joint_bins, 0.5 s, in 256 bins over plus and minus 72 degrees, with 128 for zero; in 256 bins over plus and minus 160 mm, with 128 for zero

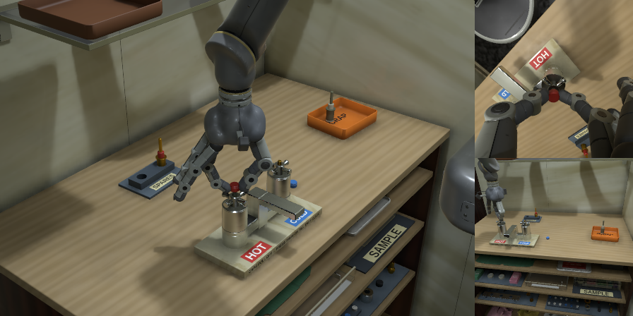R joints -5 45 2 106 -10 34 -45, 584 59 160, 0 0 -100, 72 70 0, 12, tips 0 -19 174, 30 107 170, 0 16 177, -30 106 172. Torso joints 908. Camera -88 923 860, 53 -68 -51, -79 -61 0

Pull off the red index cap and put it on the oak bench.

128 125 128 129 127 130 127 1 128 128 128 128 122 131 128 128 128 128 127 129 128
